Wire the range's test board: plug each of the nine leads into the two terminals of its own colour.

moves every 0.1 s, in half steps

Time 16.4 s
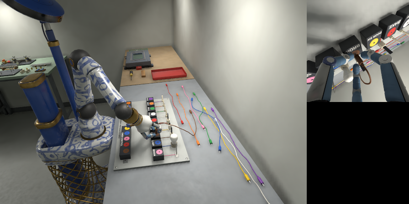C531 R492653437551578536553439559024t500481647i521505644m480506643e410558458

R502502502498500502500t500503504
R502496502492500512500t500499502
R504488504484500524500t500493498
R506482506474500538500t500487497
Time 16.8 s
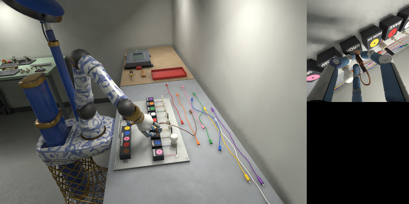C531 R492653437543584532558447562023t500483650i521505644m481506643e410557460

R508476506466500546500t500494495i499501501m501501501
R510476506464500548500t500501498i498503501m502502502
R510478506466500546500i497503502m502502503
R510482504472500538500t500503501i497503501m502502502
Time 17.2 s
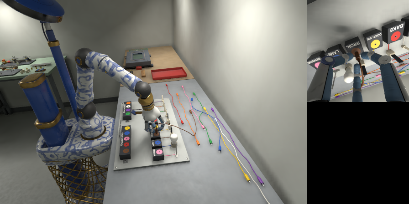C531 R493649438517598512568479570026t500478646i519507645m482508644e415558464

R508488504480500526500t500502501i498502501
R504496502490500514500m501501501
R500498500496500506500
hold
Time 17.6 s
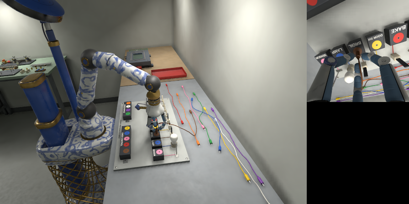C531 R493647438500600500570500571023t500481647i517509646m483509647e420560465

hold
R498502500t500503500i498499500m503499500
Rt500506500i496498500m505498500
R498502500i496498500m505497500
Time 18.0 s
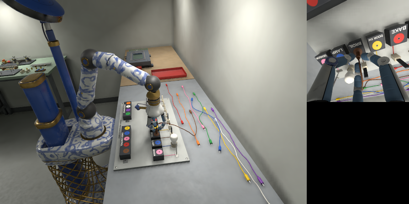C531 R493647438500600500570500571020t500483647i516509646m484509647e420560465

R498502500t500506500i496498500m505497500
Rt500506500i496498500m505497500
R500504500t500506500i496498500m505497500
R500512500t500506500i495498500m505497500
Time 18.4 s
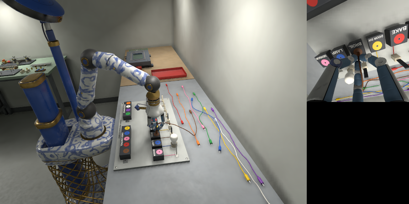C531 R493648438500600500570500571005t500491647i511506647m491505647e420560465

R500518500t500506500i495498500m505497500
R500522500t500507497i492495496m509495495
R500526502t500507496i491494495m510494494
R500526502t500507496i490494495m510494494
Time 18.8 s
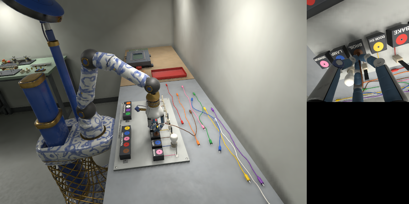C531 R493650437500600500570500571002t500494647i510505647m492504647e421560465

Rt500508496
hold
hold
R502510502t500506497i492496496m508496496
R502502502t500498499i499500498m501500498
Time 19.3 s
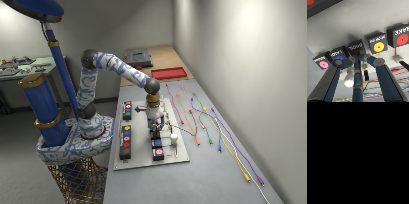C531 R493650437500600500570500571002t500493647i510505647m492504647e421560465

R502500502t500489499i506504499m493505499
R502496504t500487500i508506500m490506500
R502476508t500488500i508506501m490507501
R506456518500502500500t500495500i504503501m495504501
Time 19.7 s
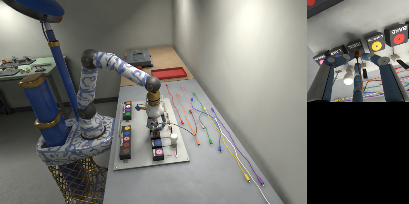C531 R493648438500600500570500571022t500480647i516510646m484509647e420560465

R518444546504512506500m498501500
R532442578508526512500
R544452602512538518500
R550464616516548522500
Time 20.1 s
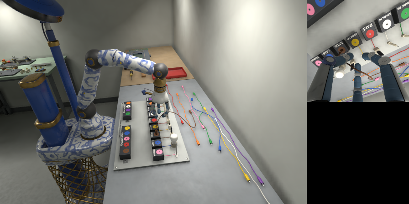C531 R500636456491599507583503555026t500479647i518510647m482510647e424561468

R552476626518556526500
R552486628518560530500
R552492630520564530500
R552498628522566530500
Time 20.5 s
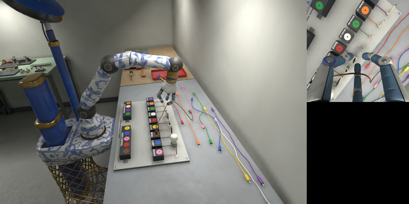C531 R509633480479595522596516522026t500479647i518511647m482510647e440570471

R552502628524568532500
R552504628524572534500m501501500
R550506626524574534500
R548508626524574532500
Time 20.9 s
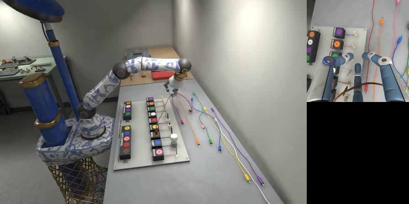C531 R520633510476583551587542473026t500479647i518511647m482511647e453581476

R550512626524574532500
R550514628524574534500
R548516626522574532500
R546520626522572530500m500499500e494500542
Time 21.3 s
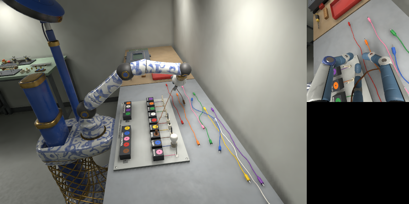C531 R530636537489569572551566445026t500479647i518511647m482511647e456585481

R546526626522570528500e494500546
R548532628520568528500
R546540624518564526500
R544550620518558524500
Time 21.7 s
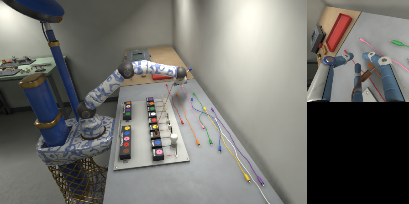C531 R538641561508560580514579440026t500479647i518511647m482510647e456587491

R538560606516550520500m501499500
R532566588512542518500
R522564560508530512500
R514554536504518506500m500501500
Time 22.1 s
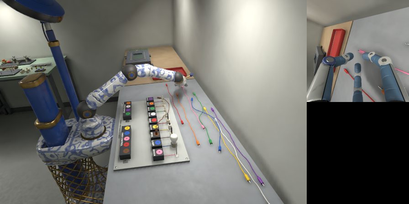C531 R545655580523555580485584447025t500479647i518511647m482510647e458595501

R508532514
R502512504500504500500
hold
R500500500
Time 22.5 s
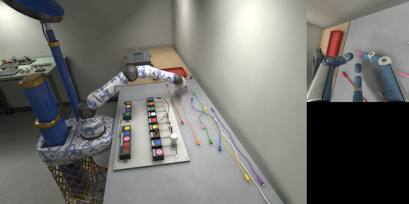C531 R546658582525555580483584448026t500479647i518511647m482511647e459597502

R502498504
R504498518500498498500
R508500534500496498500
R510506540500496500500
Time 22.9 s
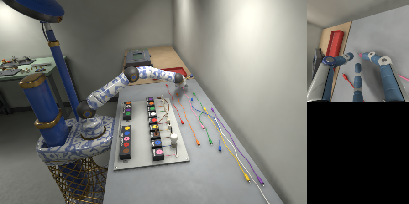C531 R547658585524555580485584448026t500479647i518511647m482511647e460600504

R510514538500496500500
R506522526
R504530514500498498500
R502530506
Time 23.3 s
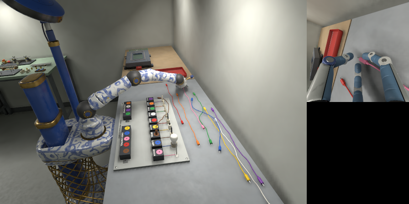C531 R548663591522555581486584447026t500479647i518511647m482511647e462607507

R502528502
R500520500
R500514498
hold
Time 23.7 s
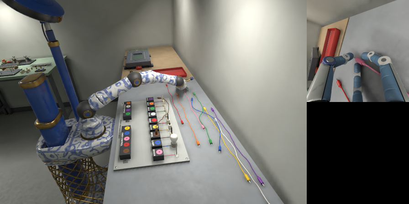C531 R548666591523554581487584447024t500479647i518508646m482507646e463609507

R500508500
Rm500504501
Ri500504500m500505501
Rt500498500i490497501m511497501
Ri481492492m519492492
Ri483493492m516493492
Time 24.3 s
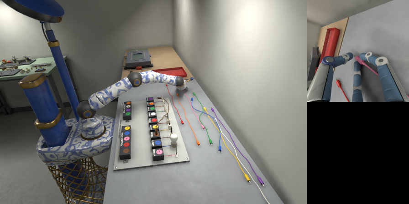C531 R548667591523555581486584447016t500478647i513504647m488504646e463610508

Ri488498494m512498494
R500500500i489501496m511502496
hold
hold
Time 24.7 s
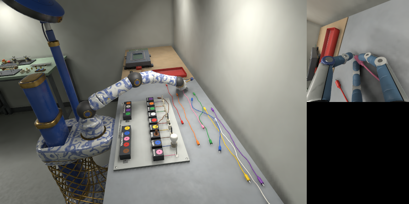C531 R548667591523555581486584447016t500477647i512504645m488502646e463610508

hold
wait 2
Ri481493489m519495488
Ri480493488m520495487
hold
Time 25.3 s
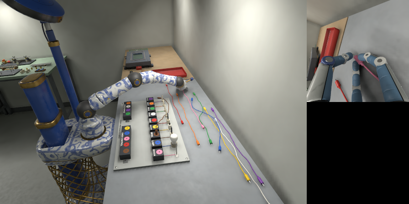C531 R548667591523555581486584447015t500477647i511502645m488500644e463610508

Ri481496489m519498490
Rm519500491
hold
hold
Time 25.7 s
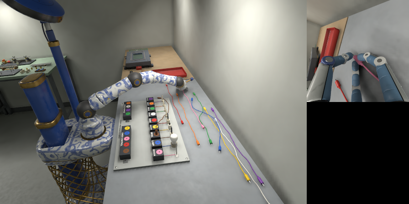C531 R548667591523555581486584447015t500477647i511501644m488499644e463610508

hold
hold
R496478490
R494454478
R488426454496496492500
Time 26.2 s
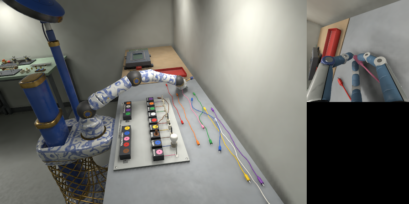C531 R548663589523554581486584447015t500477647i511501644m488499644e462606506

R480414434490492482500
R472412412486490474500
R466420396484490468500e440394450
R464432384480486464500
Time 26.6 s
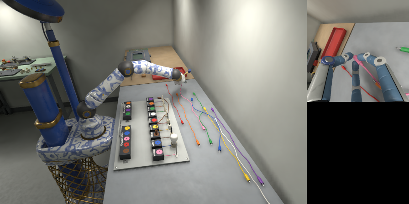C531 R544648575527556578501581441015t500477647i511501644m488499644e452585497

R462442378476484464500
R462454372474484462500
R460464370472484462500
R460470368468482460500
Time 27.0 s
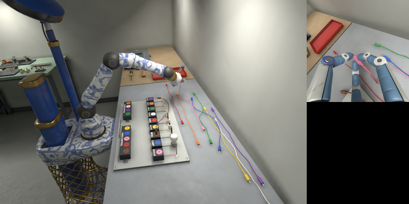C531 R536636546537560571531564430015t500477647i511501644m488499644e438569485

R460476368466480460500
R460482368464478462500
R458486368460476462500
R460490366458476464500
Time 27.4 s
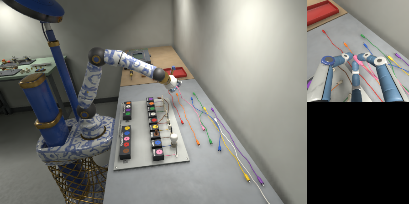C531 R528632518546564562557533424015t500477647i511501644m488499644e423561477

R460494366458474466500
R460498366456474468500
R460498368456472468500
R460500366454472470500
